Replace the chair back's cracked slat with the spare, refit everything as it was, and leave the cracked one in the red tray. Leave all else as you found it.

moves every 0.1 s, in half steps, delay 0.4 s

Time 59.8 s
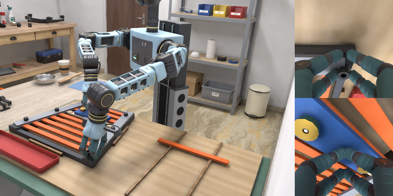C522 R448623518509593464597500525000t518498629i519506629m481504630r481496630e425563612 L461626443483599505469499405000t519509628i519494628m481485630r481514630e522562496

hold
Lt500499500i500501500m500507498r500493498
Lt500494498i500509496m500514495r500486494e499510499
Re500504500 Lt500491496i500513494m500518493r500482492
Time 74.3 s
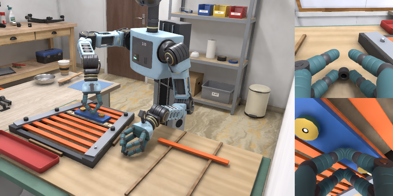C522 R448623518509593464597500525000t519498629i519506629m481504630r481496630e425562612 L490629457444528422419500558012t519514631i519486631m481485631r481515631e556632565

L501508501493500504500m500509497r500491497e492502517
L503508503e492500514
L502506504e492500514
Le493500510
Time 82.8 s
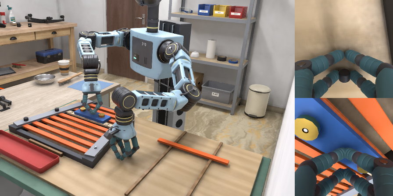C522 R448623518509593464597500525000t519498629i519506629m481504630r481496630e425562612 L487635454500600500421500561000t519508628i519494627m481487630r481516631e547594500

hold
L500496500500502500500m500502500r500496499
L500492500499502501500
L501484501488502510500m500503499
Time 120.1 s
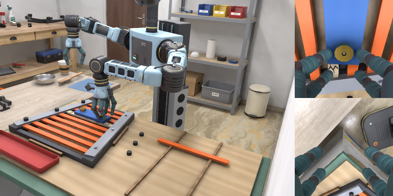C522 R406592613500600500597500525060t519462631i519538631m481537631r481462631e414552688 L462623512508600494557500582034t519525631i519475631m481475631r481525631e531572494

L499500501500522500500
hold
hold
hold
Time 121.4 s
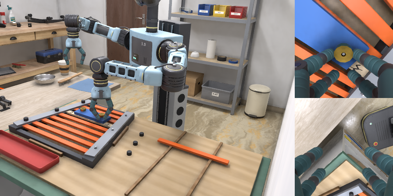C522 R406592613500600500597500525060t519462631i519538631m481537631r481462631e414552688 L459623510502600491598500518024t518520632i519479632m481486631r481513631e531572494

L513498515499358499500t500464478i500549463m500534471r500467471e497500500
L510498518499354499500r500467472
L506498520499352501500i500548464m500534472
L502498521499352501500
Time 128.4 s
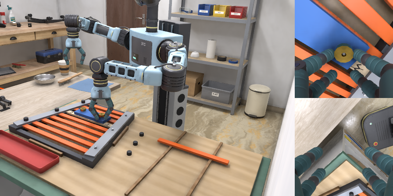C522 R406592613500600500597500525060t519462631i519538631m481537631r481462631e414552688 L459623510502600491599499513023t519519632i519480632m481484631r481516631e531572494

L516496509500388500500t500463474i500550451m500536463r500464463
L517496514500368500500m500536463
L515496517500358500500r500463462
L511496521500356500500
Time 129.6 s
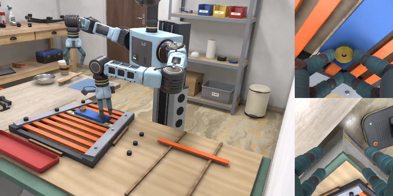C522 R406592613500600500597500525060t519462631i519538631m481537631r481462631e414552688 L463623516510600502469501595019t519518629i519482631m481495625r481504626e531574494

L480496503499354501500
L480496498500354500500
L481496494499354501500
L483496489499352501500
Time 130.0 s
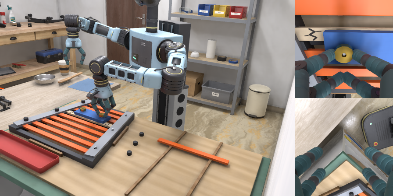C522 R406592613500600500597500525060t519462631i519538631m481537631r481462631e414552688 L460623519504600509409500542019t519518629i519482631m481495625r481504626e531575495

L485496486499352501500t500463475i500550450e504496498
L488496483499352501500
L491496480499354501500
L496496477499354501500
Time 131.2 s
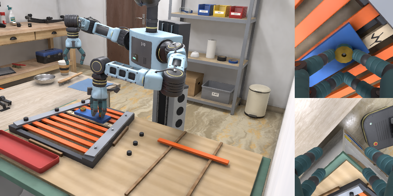C522 R406592613500600500597500525060t519462631i519538631m481537631r481462631e414552688 L454623513492600496545500411019t519518629i519482631m481495625r481504626e532577495

L504496501500500500500
hold
hold
L501496501500506500500t500479490i500533480m500522484r500478484
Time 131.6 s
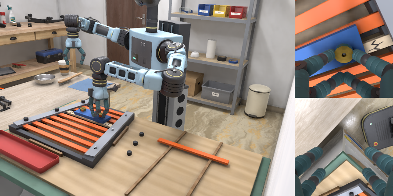C522 R406592613500600500597500525060t519462631i519538631m481537631r481462631e414552688 L454623512492600495559500419019t519518629i519482631m481495625r481504626e532577495

L503496503500514500500t500501500i500501500m500499500r500499500
L500496506500534500500t500502500i500498500m500498500r500502500
L500494508499556499500t500504500i500496500m500496500r500504500
L499494513499588499500t500504500i500497500m500497500r500504500
L499494518500616500500e499490499
L501496520500634500500t500499500
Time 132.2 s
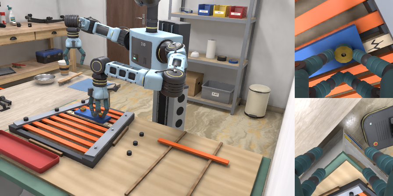C522 R406592613500600500597500525060t519462631i519538631m481537631r481462631e414552688 L454623512492600495555500416023t519519629i519480631m481493626r481505626e532577495

L505498521500642500500t500499501i500498500m500492503r500509503
L508498521500644500500t500501501m500489504r500512504
L512498519500644500500m500488504r500512504
L515498517500644500500t499502501m500491503r500509503
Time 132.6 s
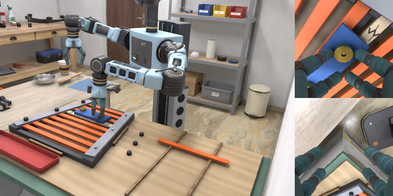C522 R406592613500600500597500525060t519462631i519538631m481537631r481462631e414552688 L454622514491600499507500400030t519523630i519477631m481490626r481509626e532576495

L519500512501646501500m500494501
L522500509501646501500m500496501r500504501
L523500505500646500500t500501500r500502500
L523498502500646500500
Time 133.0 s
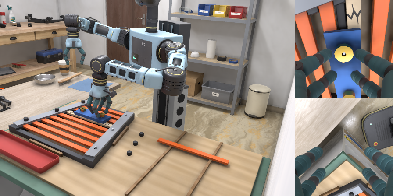C522 R406592613500600500597500525060t519462631i519538631m481537631r481462631e414552688 L455622518493600506432500426032t519523630i519475631m481480630r481520630e532576495

L523498496500646500500
L521498492500646500500e492490500
L519500488500646500500
L517500485500644500500
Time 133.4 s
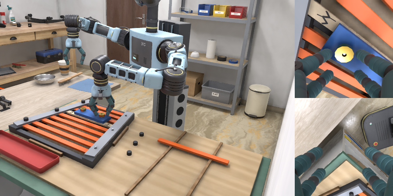C522 R406592613500600500597500525060t519462631i519538631m481537631r481462631e414552688 L458622519500600509400500500033t518525631i519475631m481476631r481524631e532576495

L512500484500644500500
L509498481500644500500
L505498480500646500500
L499498480500646500500
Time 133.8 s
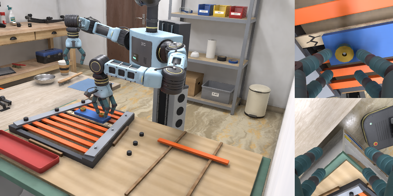C522 R406592613500600500597500525060t519462631i519538631m481537631r481462631e414552688 L461622518507600506433500574034t518525631i519475631m481475631r481525631e531575494

L497498480499646499500
L491500483499646499500
L488502483500646500500
L486504489500646500500
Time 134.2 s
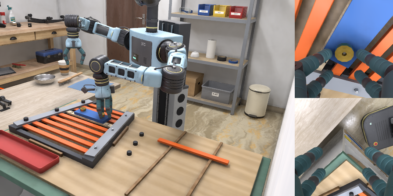C522 R406592613500600500597500525060t519462631i519538631m481537631r481462631e414552688 L463622514509600499508500600034t518525631i519475631m481475631r481525631e531574494

L484504491500638500500
L489502495500600500500e501490499
hold
L500498500500522500500
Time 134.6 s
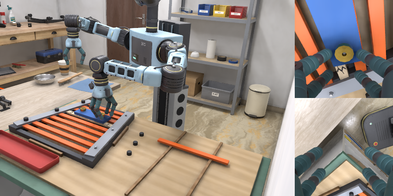C522 R406592613500600500597500525060t519462631i519538631m481537631r481462631e414552688 L461622511506600493579500561034t518525631i519475631m481475631r481525631e531573494

hold
L501498501
hold
L501500501500498500500t500488500i500513500m500512500r500488500
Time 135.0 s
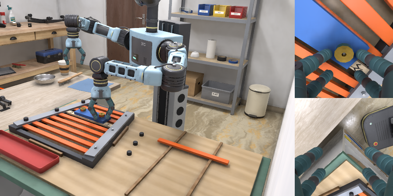C522 R406592613500600500597500525060t519462631i519538631m481537631r481462631e414552688 L459623510501600491599500513034t518525631i519475631m481475631r481525631e531572494

L501500501500496500500
L503500500500492500500t500491500i500509500m500509500r500491500
L503500500500488500500t500489495i500519492m500516493r500484493
L504500501500478500500t500474484i500541472m500535475r500466476
L507500501500462500500t500465476i500550456m500542461r500458462
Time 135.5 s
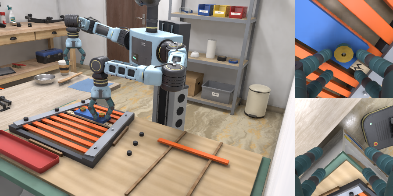C522 R406592613500600500597500525060t519462631i519538631m481537631r481462631e414552688 L459623510501600491599500511030t518523631i519477631m481477631r481523631e532572494

L510500504500436500500t500465476i500549456m500535467r500466467
L514498508499404501500t500462474i500550451m500536463r500464463
L516498512500378500500i500551450m500536462
L516498515500364500500t501462474m500537462r500463462
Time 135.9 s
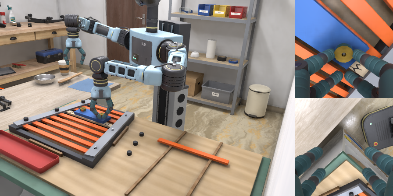C522 R406592613500600500597500525060t519462631i519538631m481537631r481462631e414552688 L459623510502600491598500518021t518518631i519482632m481495627r481505627e531572494

L513498518500360500500
L509498520500358500500
L505498521500358500500
L499498521500356500500
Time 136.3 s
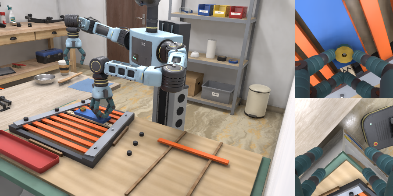C522 R406592613500600500597500525060t519462631i519538631m481537631r481462631e414552688 L461623511505600492580500560019t518518630i519483631m481496626r481504626e531573494

L495496520500356500500
L491498519500356500500e500502500
L488498516500358500500
L485498513501356501500
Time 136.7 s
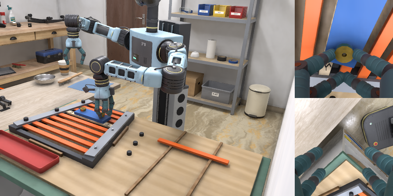C522 R406592613500600500597500525060t519462631i519538631m481537631r481462631e414552688 L463623514509600499512500599019t520518630i519483631m481496626r481504626e531574494

L482498510501356501500
L480498506499356501500
L480498501499356501500
L479498496499358501500
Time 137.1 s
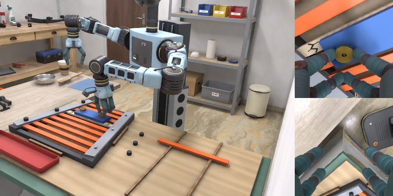C522 R406592613500600500597500525060t519462631i519538631m481537631r481462631e414552688 L462623518508600506437501577019t520518630i519483631m481496626r481504626e531575495

L480498492499358501500t499463474i500551449
L483498489499356501500
L484498485499356501500e504496498
L490496482499356501500
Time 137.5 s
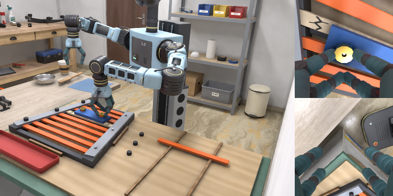C522 R406592613500600500597500525060t519462631i519538631m481537631r481462631e414552688 L458623519501600509400501507019t520518630i519482631m481496626r481504626e531576495

L492496479499356501500
L495496479499358501500
L501496479499358501500
L505496477499358501500
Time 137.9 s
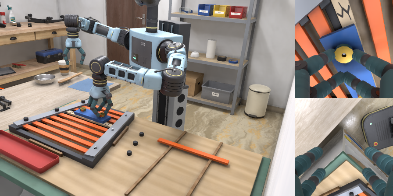C522 R406592613500600500597500525060t519462631i519538631m481537631r481462631e414552688 L455623518495600507426501432019t519518629i519482631m481496626r481504626e532577495

L506498481499380501500
L505498489499424501500
hold
L504498498499488499500t500463475i501551448
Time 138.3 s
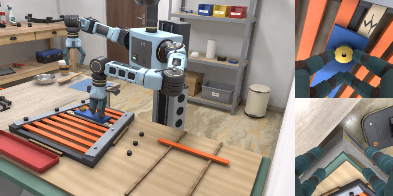C522 R406592613500600500597500525060t519462631i519538631m481537631r481462631e414552688 L453623515491600501498501400019t518518629i519482631m481496626r481504626e532577495

L503498500
hold
hold
L501496501500506500500t500470483i501545464m500531473r500469473
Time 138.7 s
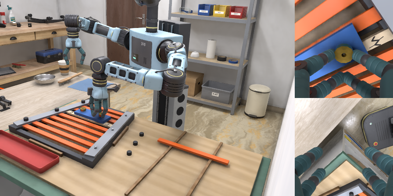C522 R406592613500600500597500525060t519462631i519538631m481537631r481462631e414552688 L454623512491600496549501413019t519518629i519482631m481496626r481504626e532577495

L501496501500516500500t500489496i500519492m500512493r500488493
L500496506500534500500t500501500i500499500m500499500r500501500
L500496508499556499500t500503500i500497500m500497500r500503500
L499494513499586499500t500505500i500496500m500496500r500504500
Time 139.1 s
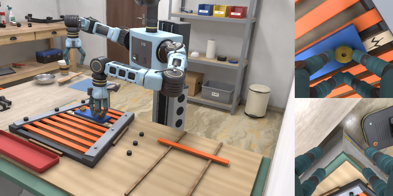C522 R406592613500600500597500525060t519462631i519538631m481537631r481462631e414552688 L454623512492600496550500413019t519518629i519482631m481496626r481504626e532577495

L501494517500614497500t500507501i500495500m500488503r500512503
L503496520500632497500t500506501i500495499m500486504r500514504
L506498522500638497500t500502501i500498500m500487504r500513504e492494500
L511500521500640497500m500491502r500509502e496490499
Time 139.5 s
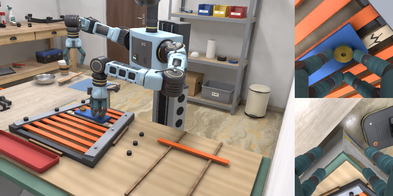C522 R406592613500600500597500525060t519462631i519538631m481537631r481462631e414552688 L454622513491600497530500405026t519520630i519478632m481493626r481507626e532577495

L513498518499642499500i500501500
L516500515499642499500m500497501r500503501
L519500512499642499500r500502501
L523500508499642499500
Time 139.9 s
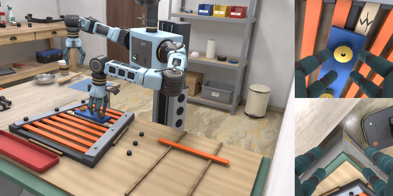C522 R406592613500600500597500525060t519462631i519538631m481537631r481462631e414552688 L454622516493600502468500405036t519526631i519474631m481481630r481519630e531576495

L523498505497642500500m500499500
L523498499497642500500
L523498496497642500500
L521500492499642501500
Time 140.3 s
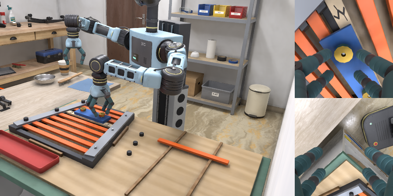C522 R406592613500600500597500525060t519462631i519538631m481537631r481462631e414552688 L456622519497600506410500457034t519525631i519475631m481476631r481524631e531575495

L519500488499644501500
L516500483499644501500
L514500480499642501500
L508500480500642503500
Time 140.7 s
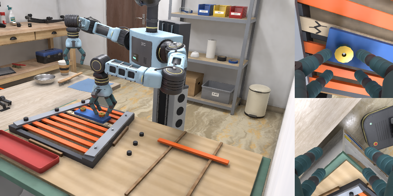C522 R406592613500600500597500525060t519462631i519538631m481537631r481462631e414552688 L460622519502600504407500536034t519525631i519475631m481475631r481525631e532575494

L505500480500642503500e507490498
L499500480500642503500e504488498
L497500480500642503500
L491500480503642503500
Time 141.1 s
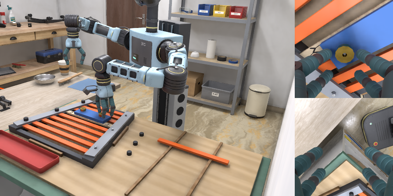C522 R406592613500600500597500525060t519462631i519538631m481537631r481462631e414552688 L462622516503600501462500592034t519525631i519475631m481475631r481525631e534574494

L488502483503644503500
L484502488501644501500
L483504492501636501500
L487502496501598501500
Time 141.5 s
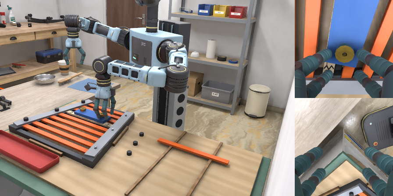C522 R406592613500600500597500525060t519462631i519538631m481537631r481462631e414552688 L462622513502600499541500591034t519525631i519475631m481475631r481525631e535573494

hold
L499500499
hold
hold
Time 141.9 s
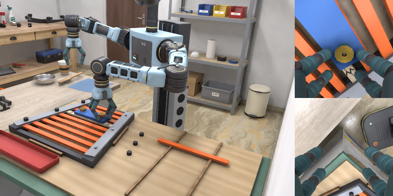C522 R406592613500600500597500525060t519462631i519538631m481537631r481462631e414552688 L460623510501600500594500534034t519525631i519475631m481475631r481525631e534573494

hold
L503498503500498500500t500489500i500512500m500512500r500488500
L503498503500496500500
L504498501500490500500t500489500i500511500m500511500r500489500
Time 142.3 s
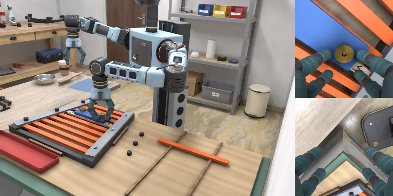C522 R406592613500600500597500525060t519462631i519538631m481537631r481462631e414552688 L459623510500600500599500511034t519525631i519475631m481475631r481525631e533573494

L504498501500484500500t500490495i500518492m500515493r500484492
L506500503500470500500t500474485i500540473m500534476r500465475
L509500503499450501500t500464474i500551453m500543459r500457458
L514498508499416501500t500463475i500551453m500537464r500464464
L517496514500386500500t500463474i500550452m500537463r500464463
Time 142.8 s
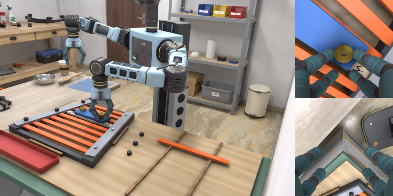C522 R406592613500600500597500525060t519462631i519538631m481537631r481462631e414552688 L459623510500600500599500515023t519519632i519480633m481486631r481514631e534573494

L518496519500364500500i500550451
L515496522500354500500e503498500
L509496525500350500500
L505496527500348500500t502463475m500537462
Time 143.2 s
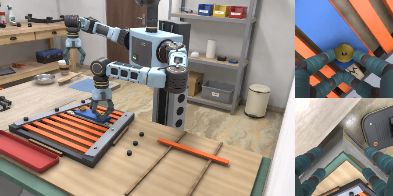C522 R406592613500600500597500525060t519462631i519538631m481537631r481462631e414552688 L460623510500600500592500538019t518518629i519483631m481495626r481504625e535573494

L498496526500348500500
L494496524501348501500
L488496522501348501500
L482496519500346503500
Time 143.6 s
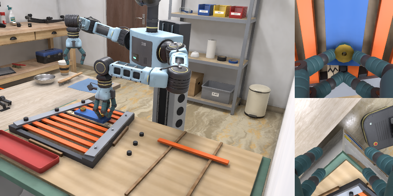C522 R406592613500600500597500525060t519462631i519538631m481537631r481462631e414552688 L463623513500600499538500592019t517518629i519483631m481495626r481504625e536573494

L479496513499346501500
L478496509499346501500e475502504
L476496505499348501500e475500504
L476496499499348501500
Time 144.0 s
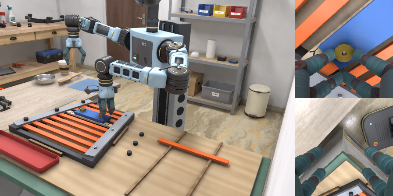C522 R406592614500600500597500525060t519462631i519538631m481537631r481462631e414552688 L463623517501600500456500590019t519518629i519483631m481495626r481504625e535574494

L477496492499348501500
L478496488499346501500
L483496484499346501500
L487496479499348501500
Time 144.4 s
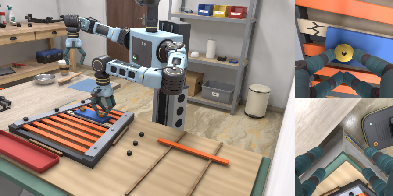C522 R406592614500600500597500525060t519462631i519538631m481537631r481462631e413552688 L459623520501600500403501525019t519518629i519483631m481495626r481504625e531575495

L492496476499348501500
L496496475499348501500
L503496473497346500500
L509496476499354499500e504498498
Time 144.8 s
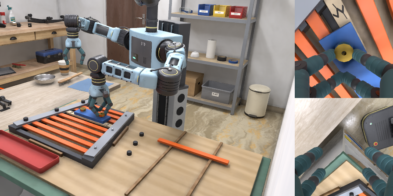C522 R405592614500600500597500525060t519462631i519538631m481537631r481462631e414552688 L455623519501600501418501443019t519518629i519483631m481495626r481504625e527577496

L511492483499394499500
L510488493
L507488498t499464476i500550450
L506490500500492500500
